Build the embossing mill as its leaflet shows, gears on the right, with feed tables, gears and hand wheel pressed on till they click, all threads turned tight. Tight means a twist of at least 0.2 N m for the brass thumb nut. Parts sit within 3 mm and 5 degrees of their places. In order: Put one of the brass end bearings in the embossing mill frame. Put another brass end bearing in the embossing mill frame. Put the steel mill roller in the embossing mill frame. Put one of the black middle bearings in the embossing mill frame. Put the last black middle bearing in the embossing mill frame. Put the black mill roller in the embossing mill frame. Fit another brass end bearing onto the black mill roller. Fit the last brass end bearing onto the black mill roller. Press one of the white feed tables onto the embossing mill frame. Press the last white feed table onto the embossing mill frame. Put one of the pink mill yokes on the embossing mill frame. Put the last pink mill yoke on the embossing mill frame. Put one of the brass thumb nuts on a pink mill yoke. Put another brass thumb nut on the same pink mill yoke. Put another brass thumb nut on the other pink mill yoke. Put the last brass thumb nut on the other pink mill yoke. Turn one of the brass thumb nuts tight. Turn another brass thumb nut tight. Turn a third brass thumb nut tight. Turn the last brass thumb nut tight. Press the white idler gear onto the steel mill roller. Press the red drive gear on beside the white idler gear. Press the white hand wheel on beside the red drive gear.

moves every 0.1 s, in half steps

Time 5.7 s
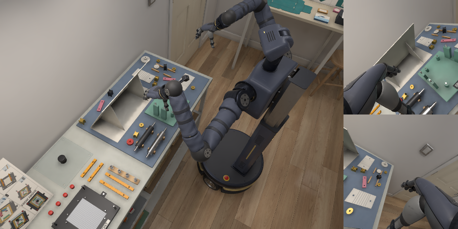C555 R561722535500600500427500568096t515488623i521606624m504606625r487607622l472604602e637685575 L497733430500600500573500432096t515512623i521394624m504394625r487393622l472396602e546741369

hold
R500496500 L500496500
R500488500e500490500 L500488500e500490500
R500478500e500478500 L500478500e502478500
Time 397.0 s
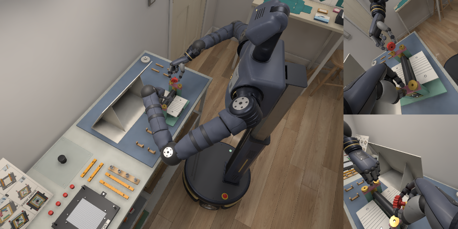C555 R520752490487578439401494514017t515525624i515569625m506545563r490543556l478542551e615718565 L498761451500600499466499406000t515462624i517444626m506456574r490460566l478461559e513721355

R540528551475528502500
R534548542477530501500
R528568536480530499500
R518586527487532499500
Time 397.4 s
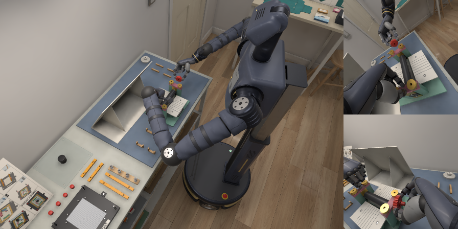C555 R527761499472567431407498536017t515525624i515569625m506545563r490543556l478542551e631714564 L498762450500600499466499406000t515462624i517444626m506456574r490460566l478461559e514722355

R510590515491530499500
R500568496496520500500
R490538480498508501500
R488516481500502500500
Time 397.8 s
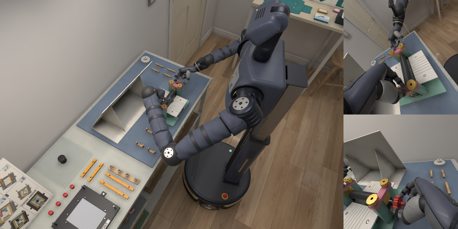C555 R527775499462564433413500549017t515525624i515569625m506545563r490543556l478542551e638730552 L499762450500600499466499406000t515462624i517444626m506456574r490460566l478461559e514722355

hold
hold
hold
hold
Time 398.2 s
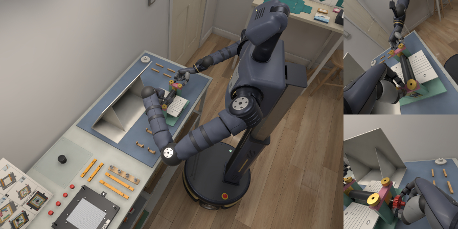C555 R526776499462564433413500549017t515525624i515569625m506545563r490543556l478542551e638732551 L498762450500600499466499406000t515462624i517444626m506456574r490460566l478461559e514722355

hold
R497496497
R493494494
R494494491
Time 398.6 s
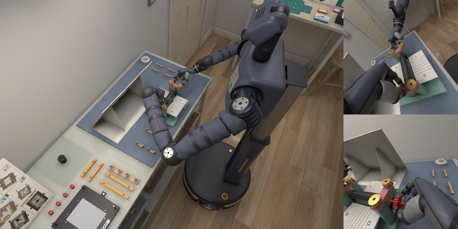C555 R525775498462564433413500549017t515525624i515569625m506545563r490543556l478542551e637732551 L498762450500600499466499406000t515462624i517444626m506456574r490460566l478461559e514722355

R496498491
R496500491
R494498491
R494498490
